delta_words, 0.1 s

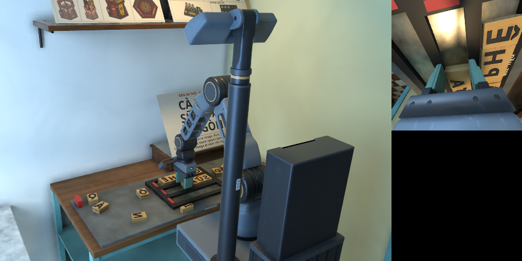R -23 742 1351, -1 100 2, -58 -3 82, 49. Base. Camera 790, 1 35 94, 100 -4 0

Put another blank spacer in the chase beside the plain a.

R right 1 down 4 away 2 tipnear 1 tipright 1 close 9 B500500500
